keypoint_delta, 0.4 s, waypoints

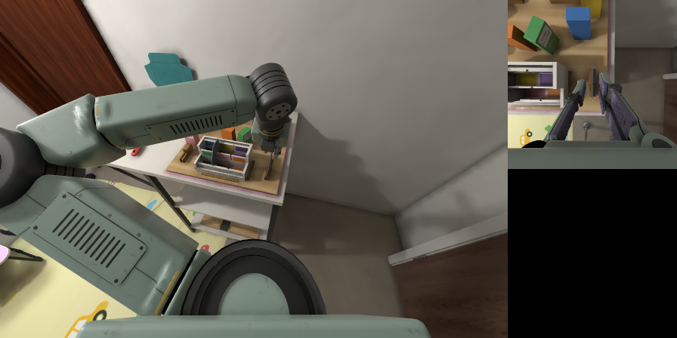R 53 364 372, 10 91 40, 97 1 -25, 22. Base. Camera 501, 0 78 63, 100 0 0

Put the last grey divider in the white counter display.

R500544507503501500503500500 B500500500
